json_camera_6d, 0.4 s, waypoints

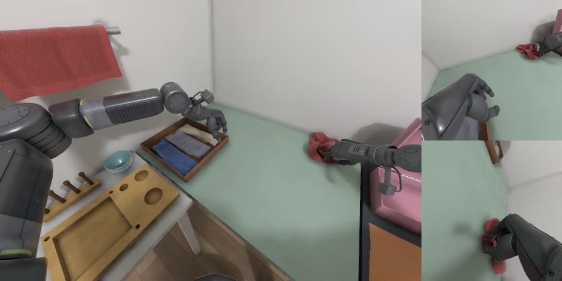R 491 78 562, 31 36 88, -76 -47 46, 6, tips 15 31 124, 15 62 125, 6 44 74, -10 40 66, -22 39 59. L 42 -19 528, 39 82 42, -56 57 -61, 13, tips 15 -28 124, 15 -66 125, 7 -44 74, -10 -41 66, -21 -39 60. Base. Head 12 32. Camera 1261, -4 -75 -66
{"right": {"position": [0.491, 0.078, 0.562], "rotation": [-0.578, 0.805, -0.132, -0.757, -0.468, 0.456], "gripper": 0.006, "thumb": [0.015, 0.031, 0.124], "index": [0.015, 0.062, 0.125], "middle": [0.006, 0.044, 0.074], "ring": [-0.010, 0.040, 0.066], "little": [-0.022, 0.039, 0.059]}, "left": {"position": [0.042, -0.019, 0.528], "rotation": [0.737, -0.002, -0.676, -0.555, 0.569, -0.607], "gripper": 0.013, "thumb": [0.015, -0.028, 0.124], "index": [0.015, -0.066, 0.125], "middle": [0.007, -0.044, 0.074], "ring": [-0.010, -0.041, 0.066], "little": [-0.021, -0.039, 0.060]}, "base": [0.000, 0.000, 0.000], "head": [0.202, 0.550]}

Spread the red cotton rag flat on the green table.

{"right": {"position": [0.492, 0.080, 0.565], "rotation": [-0.587, 0.800, -0.126, -0.756, -0.486, 0.438], "gripper": 0.007, "thumb": [0.015, 0.031, 0.124], "index": [0.015, 0.062, 0.125], "middle": [0.006, 0.044, 0.074], "ring": [-0.010, 0.040, 0.065], "little": [-0.021, 0.039, 0.060]}, "left": {"position": [0.042, -0.019, 0.528], "rotation": [0.737, -0.002, -0.676, -0.555, 0.569, -0.607], "gripper": 0.013, "thumb": [0.015, -0.028, 0.124], "index": [0.015, -0.067, 0.125], "middle": [0.007, -0.044, 0.074], "ring": [-0.010, -0.041, 0.066], "little": [-0.021, -0.039, 0.059]}, "base": [0.000, 0.000, 0.000], "head": [0.202, 0.550]}
